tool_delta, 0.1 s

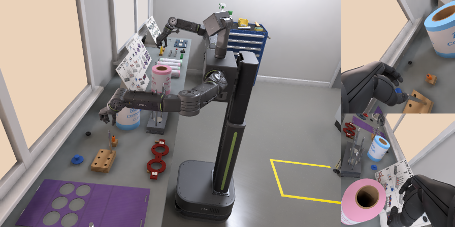R -34 599 1804, 0 100 0, -78 0 -62, 20, tips 14 16 91, 14 61 91, 5 36 62, -9 33 56, -18 33 50. L -259 710 988, 1 100 1, 84 0 -54, 23, tips 13 -21 105, 20 -57 106, 5 -57 105, -8 -34 55, -18 -33 50. Base. Camera 1735, 3 55 84, 100 -5 0

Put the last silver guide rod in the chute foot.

R500500500500500500501t500499500i500500500m500500499r500501499l500500500 L485501503500499498501t500500500i500500500l500500500 B500500500
